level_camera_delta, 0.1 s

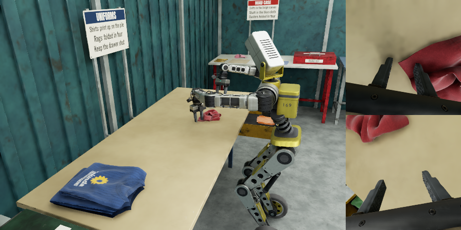R 340 674 2063, -13 98 -17, -60 6 79, 70. L 148 786 1851, 6 100 3, 86 -7 51, 41. Base. Camera 1620, -2 37 93, 100 5 0

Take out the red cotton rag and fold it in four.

R500501500500500500500 L501505500500500499499 B500500500
